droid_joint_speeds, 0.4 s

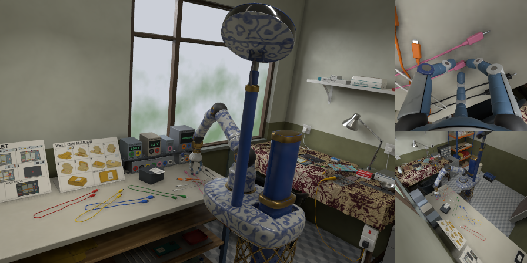R joints 11 53 -1 89 1 35 55, 583 -106 23, 5 0 -100, 39 -92 3, 24, tips 0 -20 147, 17 10 147, -17 10 147. Torso joints 530. Base. Camera -873 1087 818, 75 -61 -26, -61 -79 9

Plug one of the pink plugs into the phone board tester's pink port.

[0.00, 0.07, 0.00, -0.02, 0.00, -0.04, -0.01, 0.83, 0.000, 0.000, 0.000, 0.000, 0.000, 0.000, 0.000, 0.000, 0.000, 0.000, 0.000, 0.000, 0.000]
